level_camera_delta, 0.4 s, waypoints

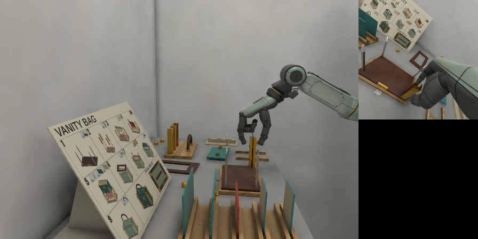R 259 253 953, -1 100 -1, -98 -1 19, 23, tips 20 27 149, 20 85 150, 8 52 88, -13 49 79. Base. Camera 373, 0 18 98, 100 1 0

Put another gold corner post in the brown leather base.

R494434505500500500499t500500500i500499500m500500501r500500500 B500500500
